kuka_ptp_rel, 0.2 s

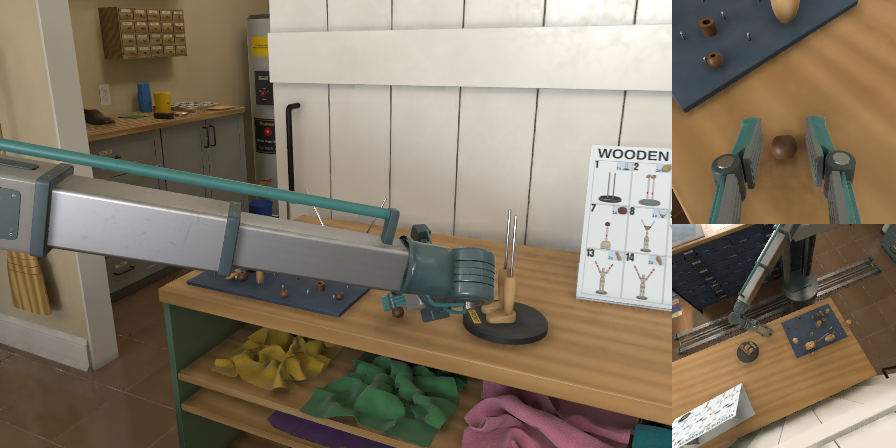R joints 55 77 197 206 56 -96 71, 656 -535 35, 54 66 -52, 77 -63 -1, 32. Torso joints 703. Base. Camera -230 -880 474, 84 45 -30, 46 -89 -2

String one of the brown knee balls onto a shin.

PTP_REL {A1 0.01, A2 -0.46, A3 0.6, A4 0.6, A5 -0.20, A6 0.35, A7 -0.47}
